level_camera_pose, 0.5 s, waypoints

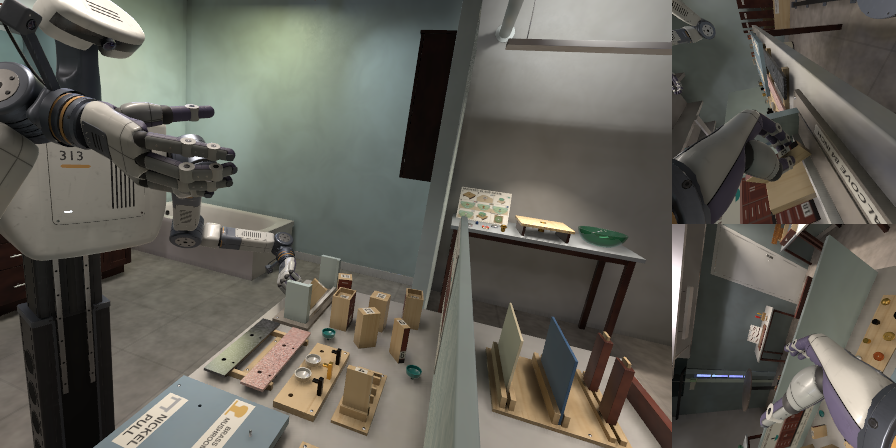R -147 14 440, 88 -12 46, 46 43 -78, 96, tips 15 -12 123, 21 106 124, 4 106 125, -13 107 122, -28 104 102. L -52 520 1068, 76 56 -33, 40 0 92, 6, tips 15 -34 124, 23 -55 125, 6 -54 125, -10 -43 56, -22 -41 51. Base. Camera 579, 3 24 97, 99 -11 0
R463503360588488546546543422096t500500500i500500500m500500500r500500500l500500500 L487630517576556467540500592006t500500500i500500500m500500500r500500500l500500500 B500500500

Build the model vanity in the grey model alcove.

L484632518576556467540500592000t499493498i500502499m500505497r500500501l501501501
